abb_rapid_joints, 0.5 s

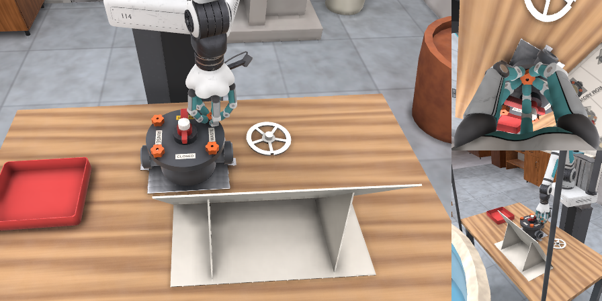R joints -34 17 135 0 28 45, 364 209 128, 0 0 -100, 98 -18 0, 21, tips 0 -18 146, 19 -5 146, 10 17 146, -11 15 146, -16 -6 145. Torso joints 726. Camera 969 345 724, -64 -11 -76, -17 99 1
MoveAbsJ [-34.4,17.2,134.7,0.2,27.9,44.7], vmax, fine, tool0;
g_MoveTo 21.2;
Set_thumb [0.0,-18.4,146.1];
Set_index [18.5,-5.2,146.1];
Set_middle [10.0,16.6,146.1];
Set_ring [-10.7,14.6,145.9];
Set_little [-16.4,-5.8,145.3];
Set_torso [726.1];

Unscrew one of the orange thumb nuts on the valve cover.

MoveAbsJ [-34.6,17.2,134.7,0.2,28.0,-15.1], vmax, fine, tool0;
g_MoveTo 6.7;
Set_thumb [0.0,2.1,134.1];
Set_index [-10.2,2.7,126.2];
Set_middle [-3.1,-11.5,127.1];
Set_ring [6.2,-8.6,126.9];
Set_little [8.5,5.2,127.4];
